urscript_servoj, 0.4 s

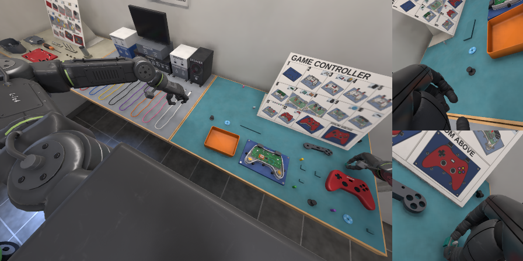R joints 85 70 -116 86 52 -28 56, 559 -447 27, 5 -1 -100, 98 -17 5, 3, tips 12 29 104, 13 51 105, 6 37 54, -8 34 49, -18 33 44. L joints 97 85 -111 118 99 -42 -25, 432 299 123, 0 0 -100, -64 77 0, 12, tips 14 -22 90, 14 -57 92, 6 -37 63, -9 -34 56, -18 -33 50. Torso joints 760. Base. Head 29 59. Camera 114 32 565, 45 25 -86, 48 -88 0
servoj([1.4920, 1.2135, -2.0273, 1.5094, 0.9010, -0.4869, 0.9833]) # right
rq_move(247) # right
set_thumb([0.012, 0.029, 0.104]) # right
set_index([0.013, 0.051, 0.105]) # right
set_middle([0.006, 0.037, 0.054]) # right
set_ring([-0.008, 0.034, 0.049]) # right
set_little([-0.018, 0.033, 0.044]) # right
servoj([1.6916, 1.4875, -1.9334, 2.0591, 1.7260, -0.7411, -0.4343]) # left
rq_move(216) # left
set_thumb([0.014, -0.022, 0.090]) # left
set_index([0.014, -0.057, 0.092]) # left
set_middle([0.006, -0.037, 0.063]) # left
set_ring([-0.009, -0.034, 0.056]) # left
set_little([-0.018, -0.033, 0.050]) # left
set_torso([0.760])
set_base([0.000, 0.000, 0.0000])
set_head([0.5022, 1.0235])

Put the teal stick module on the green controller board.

servoj([1.5406, 1.2911, -1.9833, 1.9468, 0.6616, -0.7864, 1.2455]) # right
rq_move(255) # right
set_thumb([0.013, 0.038, 0.101]) # right
set_index([0.014, 0.042, 0.103]) # right
set_middle([0.006, 0.038, 0.053]) # right
set_ring([-0.008, 0.034, 0.048]) # right
set_little([-0.018, 0.034, 0.043]) # right
servoj([1.6894, 1.4858, -1.9351, 2.0569, 1.7256, -0.7378, -0.4356]) # left
set_index([0.015, -0.057, 0.091]) # left
set_middle([0.006, -0.037, 0.062]) # left
set_torso([0.761])
set_base([0.000, 0.000, 0.0004])
